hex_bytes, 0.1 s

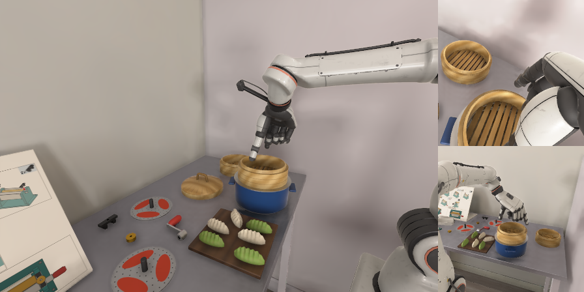R 152 224 694, -23 97 10, 49 3 87, 100, tips 22 -16 175, 22 149 176, 8 63 111, -15 57 96, -31 56 88. Base. Camera 428, 0 29 96, 100 0 0

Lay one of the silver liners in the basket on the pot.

80080080080080080044E8008008008008008008008008008038037DD7FA80D7BE800800800
